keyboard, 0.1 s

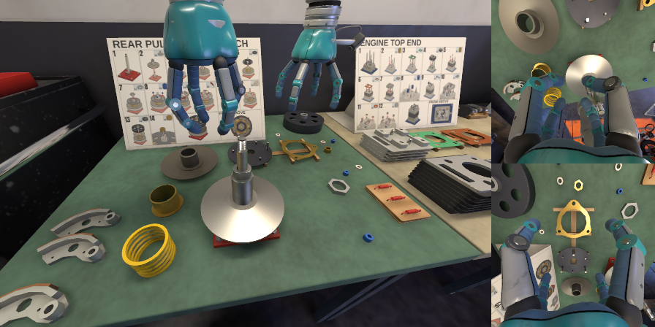R 138 117 399, 0 100 1, -59 0 -81, 118, tips 0 -66 123, 65 0 123, 0 65 123, -65 0 123. L -50 101 234, 1 100 -1, 78 0 62, 40, tips 0 26 123, 27 0 123, 0 -27 123, -27 0 123. Base. Head -9 38. Camera 271, 0 62 79, 100 0 0

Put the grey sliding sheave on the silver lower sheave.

R> x1 L> a13 f13 w14
